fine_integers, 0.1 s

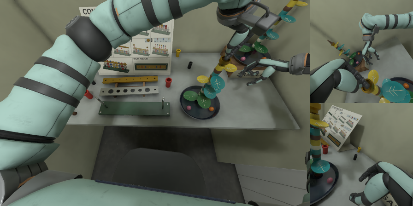R 505 -322 122, -18 38 -90, 90 43 0, 20, tips 12 16 105, 13 62 105, 6 37 62. L 461 -168 255, -5 -3 -100, -58 81 1, 0, tips 9 -44 101, 16 -30 100, 5 -38 53. Base. Camera 182 7 464, 45 8 -89, 12 -99 -3
50489,-32194,12183,-14700,-23248,-3262,2029,1222,1649,10452,1271,6218,10520,554,3658,6247,46146,-16818,25450,9429,-29369,155,0,851,-4424,10060,1636,-3003,9997,517,-3815,5288,0,0,0

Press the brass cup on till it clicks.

50346,-32142,12274,-14710,-23262,-3259,2042,1233,1619,10454,1269,6152,10517,554,3662,6261,46056,-16762,26388,9440,-29405,191,8,1595,-6151,9100,1915,-1824,9268,518,-3805,5290,3,-9,0
